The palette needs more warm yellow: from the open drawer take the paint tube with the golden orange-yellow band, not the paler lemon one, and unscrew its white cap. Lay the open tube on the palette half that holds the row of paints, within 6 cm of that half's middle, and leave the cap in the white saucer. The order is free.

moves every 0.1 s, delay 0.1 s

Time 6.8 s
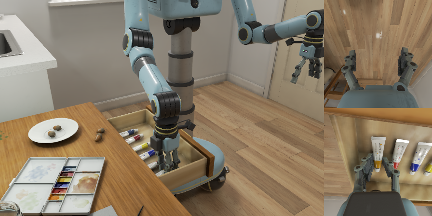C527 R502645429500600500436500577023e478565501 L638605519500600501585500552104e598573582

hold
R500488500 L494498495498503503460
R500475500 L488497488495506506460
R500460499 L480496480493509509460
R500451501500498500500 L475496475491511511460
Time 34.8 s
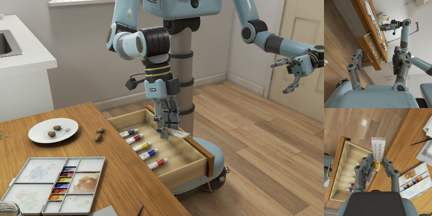C527 R497599408512597477440489421022e462557494 L599588479421514440463412528080e601571581

R446503481502528499500
R445504483502529499500
R445506484501529499500
R445510486500529499500
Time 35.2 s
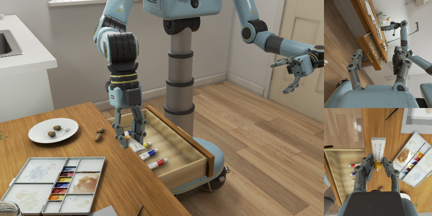C527 R474601400504597477412492453022e454551490 L599588479421514440463412528080e601571581

R446514488500528498500
R454517491499523498500
R467520495499516499500
R481520499499510500500
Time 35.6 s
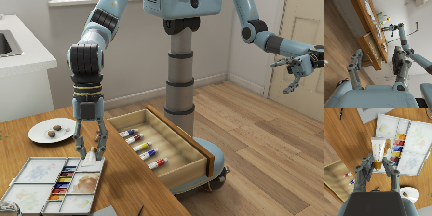C527 R453607395499597476401496488022e450546488 L599588479421514440462412528080e601571581

R493515500
R499509501500501501500
hold
R501501500
